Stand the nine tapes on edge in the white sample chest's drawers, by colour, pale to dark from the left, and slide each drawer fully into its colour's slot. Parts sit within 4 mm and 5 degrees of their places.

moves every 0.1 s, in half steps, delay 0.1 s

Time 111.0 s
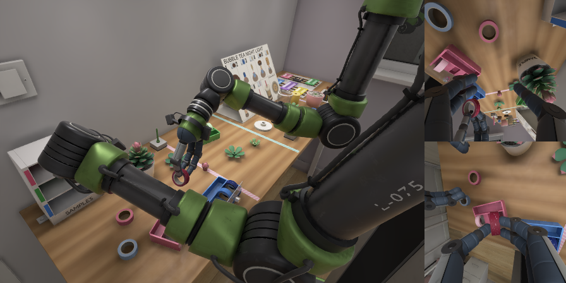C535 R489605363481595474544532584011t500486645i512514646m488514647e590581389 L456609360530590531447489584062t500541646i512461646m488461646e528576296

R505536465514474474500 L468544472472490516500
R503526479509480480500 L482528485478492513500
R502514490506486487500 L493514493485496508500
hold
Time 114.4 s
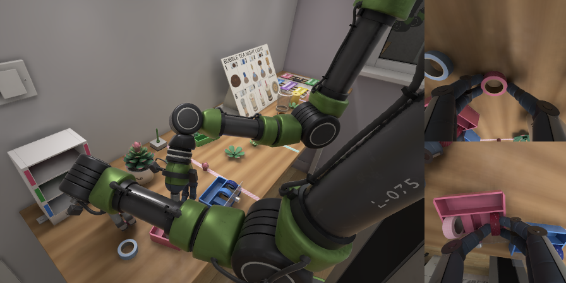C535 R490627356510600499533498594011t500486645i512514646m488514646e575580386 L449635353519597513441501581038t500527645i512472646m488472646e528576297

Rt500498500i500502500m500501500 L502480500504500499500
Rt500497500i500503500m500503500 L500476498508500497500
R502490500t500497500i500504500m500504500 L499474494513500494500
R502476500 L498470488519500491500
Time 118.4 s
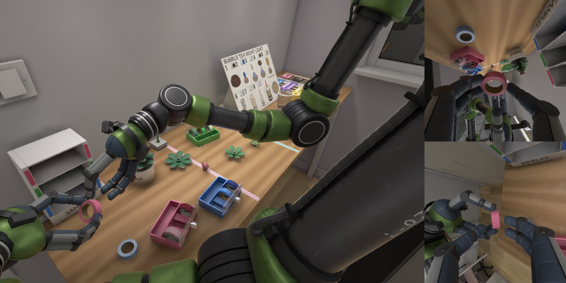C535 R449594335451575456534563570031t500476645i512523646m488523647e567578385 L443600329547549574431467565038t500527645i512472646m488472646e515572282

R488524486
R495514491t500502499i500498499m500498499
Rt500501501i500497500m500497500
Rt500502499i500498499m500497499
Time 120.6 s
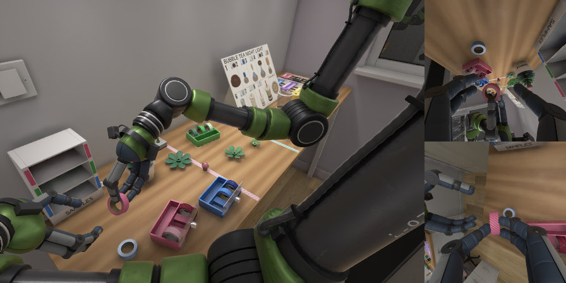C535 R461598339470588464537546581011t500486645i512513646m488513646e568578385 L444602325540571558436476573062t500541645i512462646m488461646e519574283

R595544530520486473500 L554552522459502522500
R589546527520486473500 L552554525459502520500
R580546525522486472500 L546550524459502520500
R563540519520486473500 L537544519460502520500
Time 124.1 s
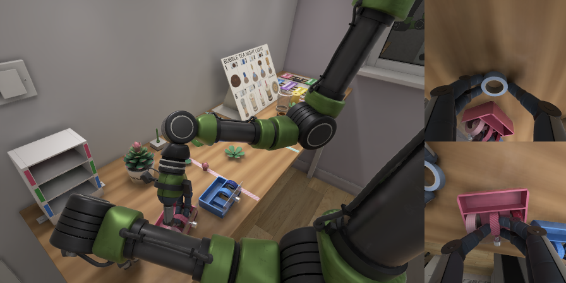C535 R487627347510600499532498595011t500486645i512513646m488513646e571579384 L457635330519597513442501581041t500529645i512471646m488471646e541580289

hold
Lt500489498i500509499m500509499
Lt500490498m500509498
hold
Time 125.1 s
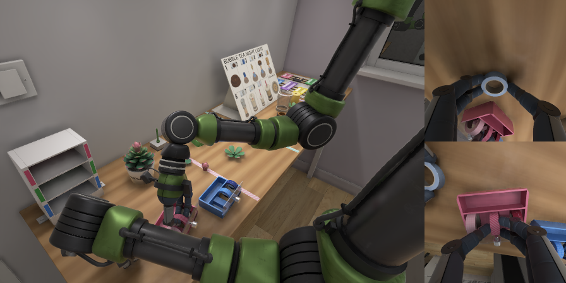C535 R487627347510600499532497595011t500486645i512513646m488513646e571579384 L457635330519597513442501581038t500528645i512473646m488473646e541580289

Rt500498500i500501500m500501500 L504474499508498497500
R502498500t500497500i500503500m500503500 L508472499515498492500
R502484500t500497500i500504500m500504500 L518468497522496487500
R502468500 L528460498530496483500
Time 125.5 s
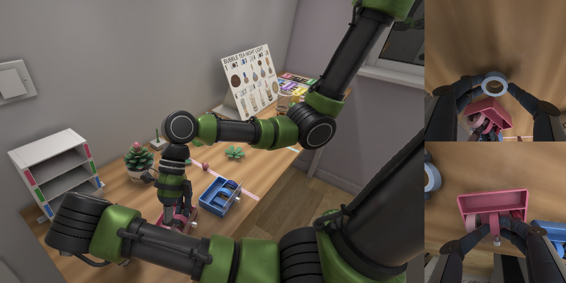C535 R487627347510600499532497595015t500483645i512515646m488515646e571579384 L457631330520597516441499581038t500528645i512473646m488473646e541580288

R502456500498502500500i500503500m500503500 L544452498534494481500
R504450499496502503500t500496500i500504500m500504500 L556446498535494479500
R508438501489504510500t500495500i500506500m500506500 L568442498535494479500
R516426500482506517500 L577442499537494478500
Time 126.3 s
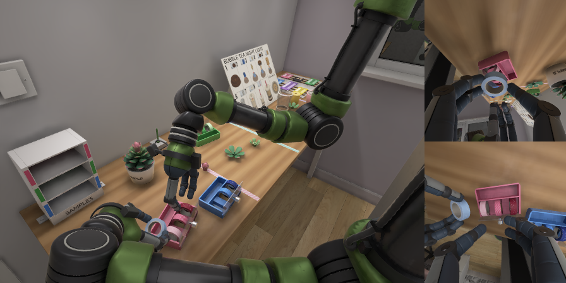C535 R490607346498599486537514592030t500476645i512523646m488523647e578580386 L477614330538576553434482573038t500528645i512473646m488473646e554581285

R556420486466512529500 L573458503537494476500
R552450484466512529500 L565466504537494478500
R542482484468512529500 L551476505534494481500
R530504485470512527500 L537486505530494481500
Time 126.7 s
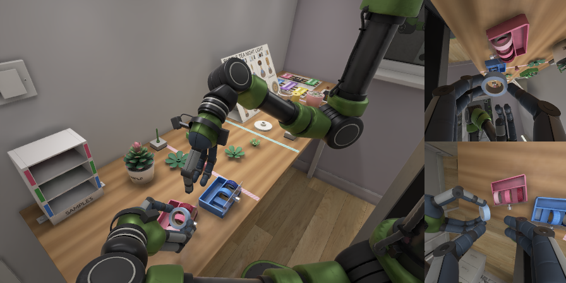C535 R498592343479593469538537585031t500475645i512523646m488523647e594581390 L490606331544558569428476565038t500528645i512473646m488473646e564581286

R519514489477510522500 L523494505522496485500
R507514493482508515500 L513498504517498489500
R503510495
R500506498495502505500 L502500500506500497500
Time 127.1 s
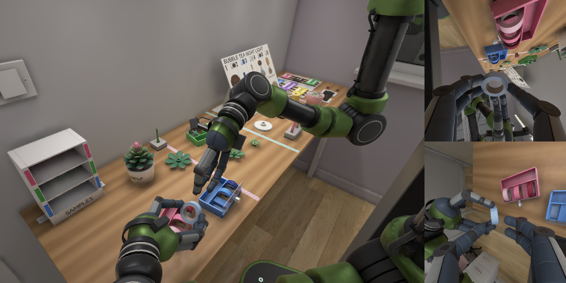C535 R502593341465583457537555575031t500475645i512523646m488523647e610580392 L495604332547542578424474560038t500528645i512473646m488473646e568581286

R502502500 L502500500
hold
hold
R497506494502500500500
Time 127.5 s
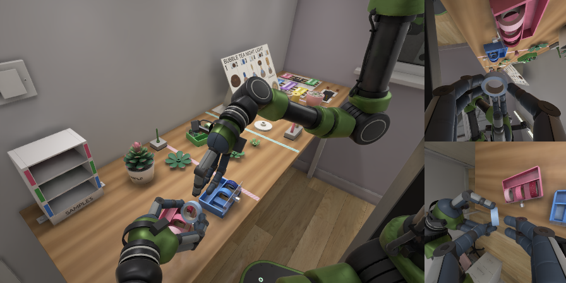C535 R502594341463582456537556574031t500475645i512523646m488523647e611580392 L495604332547540579424473559038t500528645i512473646m488473646e567581286

R494514487
R489524481
R487530480502500500500t500503500i500496500m500496500
R487530482t500511500i500489500m500489500
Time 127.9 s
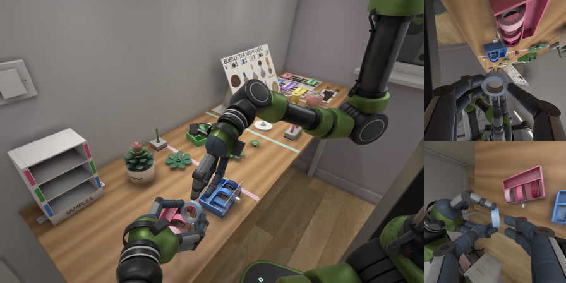C535 R500596339464582456537556574031t500475645i512523646m488523647e609580393 L495604332547540579424473559038t500528645i512473646m488473646e567581286

R490526485
R495516491t500502499i500498499m500498499
Rt500505498i500496498m500495498
Rt500508497i500493497m500493497
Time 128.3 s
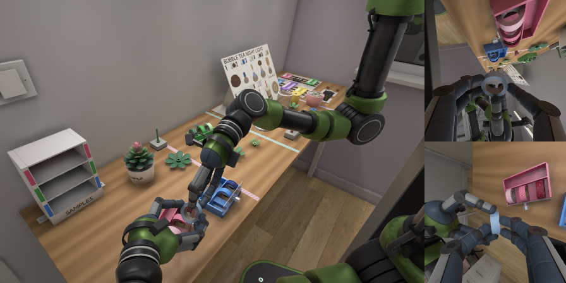C535 R498600336464583457537555575016t500483645i512516646m488516646e608580393 L494604332547540579424473559038t500528645i512473646m488473646e567581286

Rt500510496i500491497m500491497
Rt500508497
Rm500492497 Lt500493499i500507499m500506499
Lt500497500i500502500m500502500
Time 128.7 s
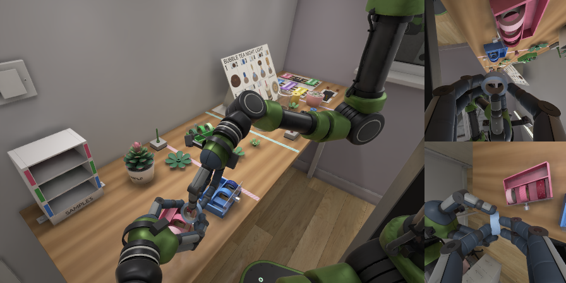C535 R498601336464583457537555575011t500486644i512514645m488514646e608580393 L495604332547540579424473559038t500528645i512473646m488473646e567581286

Lt500501500i500499500m500499500
Lt500502500i500498500m500498500
R502496500 Lt500503500i500497500m500497500
R507488505 L502498498t500504500i500496500m500496500
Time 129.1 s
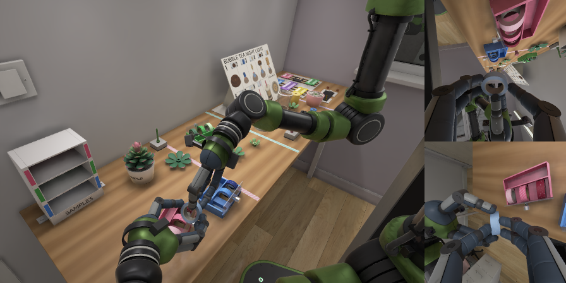C535 R498601336464583457537555575011t500486644i512514645m488514646e608580393 L495604332547540579424473559041t500530645i512472647m488471647e567581286

R509480509502500500500 L499496494t500506500i500494500m500494500
R512482510505500495500 L497494490
R510486511510500488500 L494492489
R511494517517502481500 L494492485
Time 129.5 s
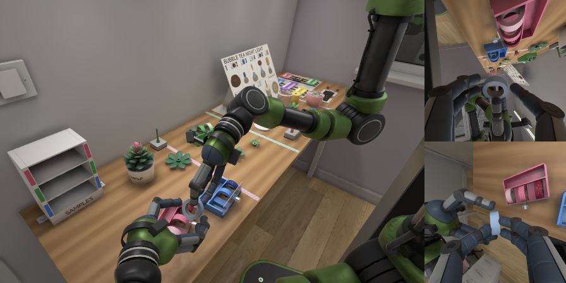C535 R499598337464583458537554575011t500486644i512514645m488514646e608580393 L494604331547540579424473559052t500535645i512467647m488466647e567581286

R514500524525502476500 L491490481i500499500
R519508536528504472500 L489488477
R525514543530504469500 L486486476t500504501i500496500m500496500
R530524552532504467500 L486484474
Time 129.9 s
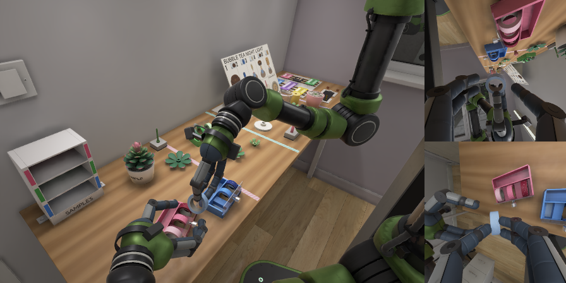C535 R501598341475591469544540581011t500486644i512514645m488514646e603581392 L493603328547540579424473559054t500536645i512465647m488465646e565581286

R531530556532504467500 L486484472
R531536558532504467500 L486484472i500498500
R529538556532504469500 L486486474
R526540553532502469500 L489486477
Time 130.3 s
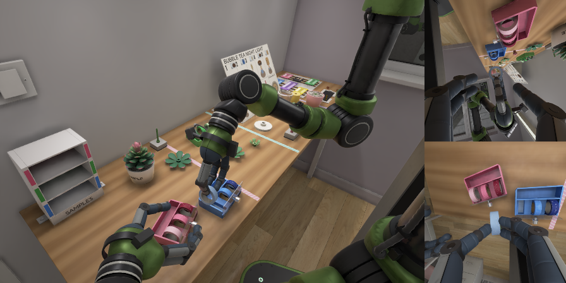C535 R506603351492599486551516584011t500486644i512514645m488514646e599581391 L490600323547540579424473559061t500540646i512462647m488462646e562581286

R525540545532502469500 L491488479
R519538536530502469500 L491488483
R514532524526504474500 L494490485
R508524513521502479500 L494492489
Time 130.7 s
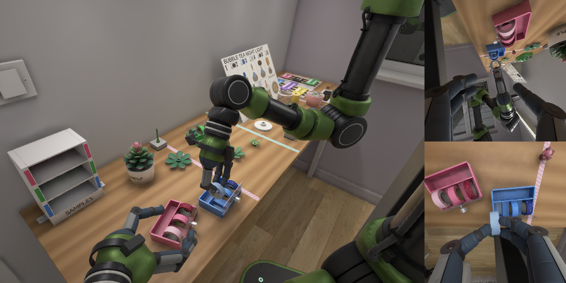C535 R511610359510599504553491584011t500486644i512514645m488514646e594581390 L488598320547540579424473559061t500540646i512461647m488462646e559581286

R505514505516502485500 L497494490
R502508502
hold
hold
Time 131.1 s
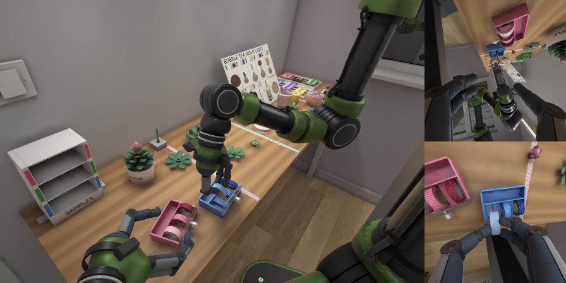C535 R512614361520597514553477582011t500486644i512514645m488514646e589581388 L486597318547540579424473559061t500540646i512461647m488462646e557581285

R502498502500500500500
hold
hold
R504516501
R505530503500498498500
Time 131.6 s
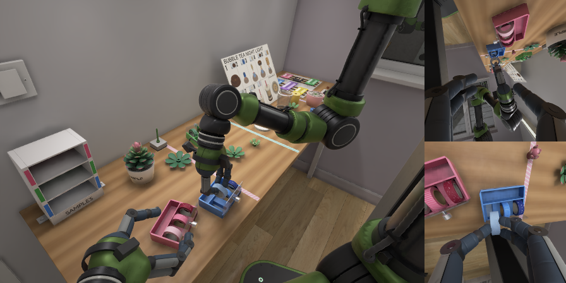C535 R512614361521597515552476582011t500486644i512514645m488514646e589581388 L486597318547540579424473559061t500540646i512461647m488462646e557581285

R505544503
R504544501
R502538498
R499530494
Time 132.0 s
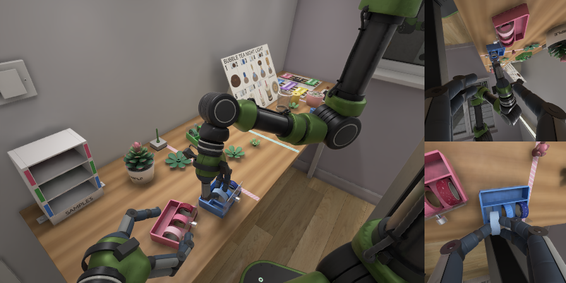C535 R512620361522597515552476582011t500486644i512514645m488514646e590581389 L486597318547540579424473559061t500540646i512461647m488462646e557581285

R495522493
R497518492498500502500
R500514500489500508500
R507514509480500513500
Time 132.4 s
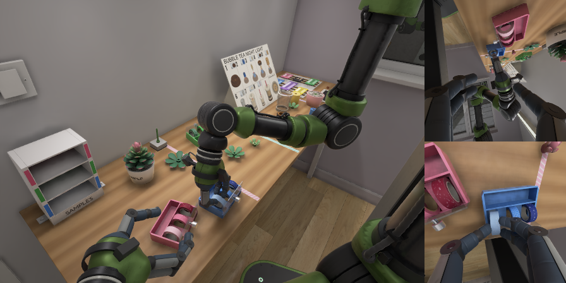C535 R511624360522597515552476582011t500486644i512514645m488514646e591581389 L486597318547540579424473559061t500540646i512461647m488462646e557581285

R512512514472502518500
R513510516474502518500
R510506511482500513500
hold
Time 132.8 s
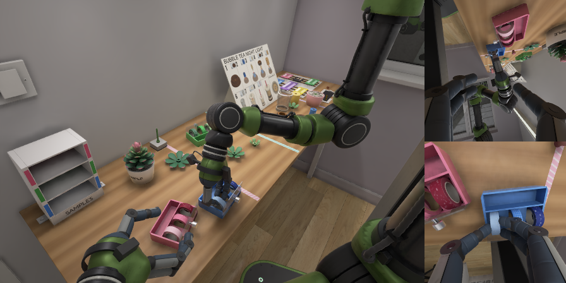C535 R512627362513599502553491584011t500486644i512514645m488514646e599581390 L486597318547540579424473559061t500540646i512461647m488462646e557581285

R502500502
hold
hold
hold
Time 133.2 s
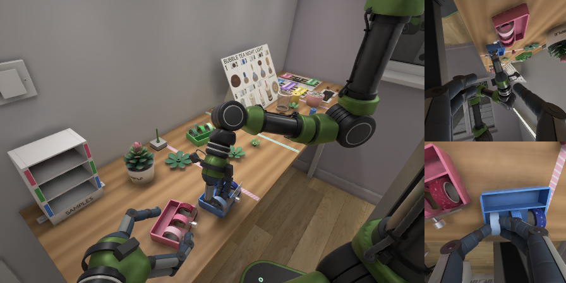C535 R512627362511599498553496585011t500486644i512514645m488514646e601581390 L486597318547540579424473559061t500540646i512461647m488462646e557581285

hold
hold
R502502500
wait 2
Rt500505498i500494498m500494498 L501500508499504504500t500504500i500496500m500496500
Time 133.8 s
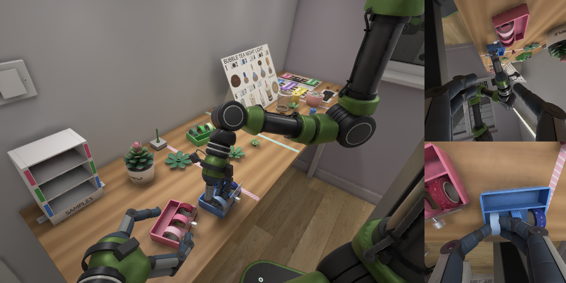C535 R513627362511599498553496585011t500486644i512514645m488514646e601581390 L487597318547540579424473559061t500540646i512461647m488462646e557581285

Rt500502499i500498499m500498499 L499498518495508509500t500513500i500487500m500487500
Rt500499500i500501500m500501500 L497498533494514515500t500520500i500480500m500479500
R502500502t500498500i500502500m500502500 L495498547491520522500t500524499i500477500m500477500
R502496502t500497500i500503500m500503500 L492498558490526526500t500521500i500479500m500479500
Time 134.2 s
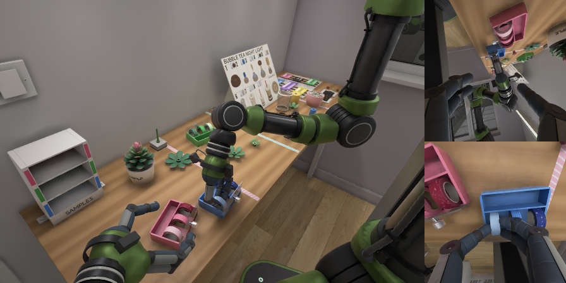C535 R513627362511599498553496585012t500485644i512515646m488515646e601581390 L486597320548544576427472563083t500551646i512451647m488451647e556581285

R502488502t500497500i500503500m500503500 L492498566488530530500m500486500
R502480500 L492496568489530532500t500510500i500490500m500489500
R502472500t500497501i500503501m500503501 L492498570489530532500
R504466499t500496502i500503501m500503501 L494498570489530532500i500497500
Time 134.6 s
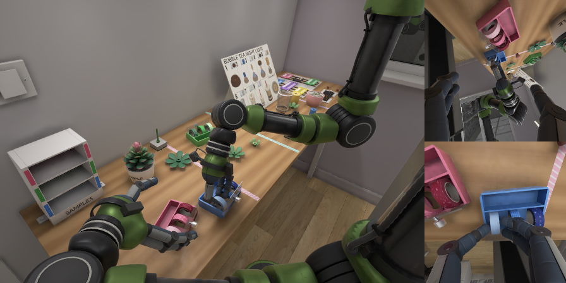C535 R513625362511599498553496585019t500482644i512518646m488518646e601581390 L484598332552558563446465577126t500574646i512428647m488427647e550581285

R504458501t500493502i500506501m500506501 L494498570489532532500
R516458510t500486501i500514500m500514500 L494498570487532532500
R527462520t500481500i500518500m500518500 L492496570487532532500
R543470528i500515500m500515500 L492498570489530532500
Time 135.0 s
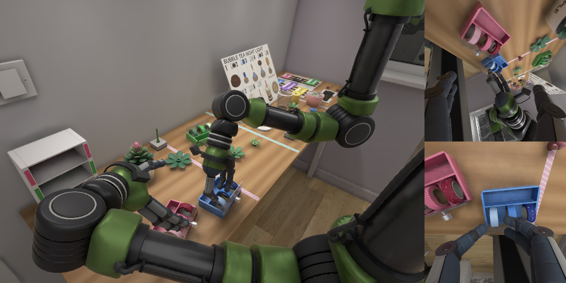C535 R513620363510599498553496585032t500475646i512524647m488524647e601581390 L483598342551570550466463586126t500575646i512426647m488425647e545581287

R549476533 L494498570489530532500
R554482537 L494498570489532532500
R556486538 L494498570489532532500
R556490538 L494498570489532532500
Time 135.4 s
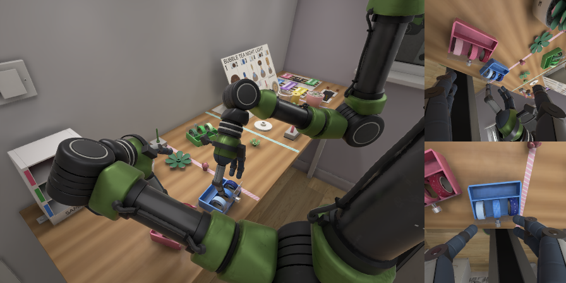C535 R522615369510599498553496585061t500460645i512538647m488538647e610580390 L481598355543584534492466594126t500575646i512426647m488425647e536579292

R554492538 L494498570489530532500
R556492538 L496498569487532532500
R556494538 L496498569487532532500
R554494538 L494498570489532532500
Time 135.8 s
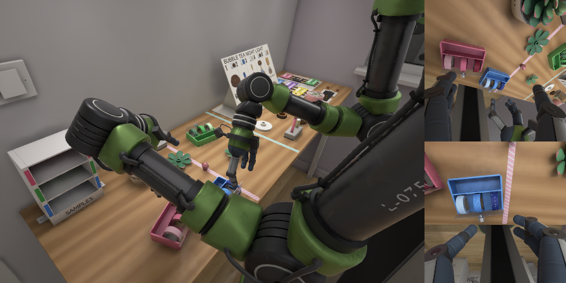C535 R531614376510599498553497585062t500460645i512539647m488539647e619578388 L480598366532593520516474595126t500575646i512426647m488425647e531577300

R552496537 L494498568489530532500
R547496533 L494498568489530532500
R543496528 L496500567489530532500
R536496523 L495500563488530530500
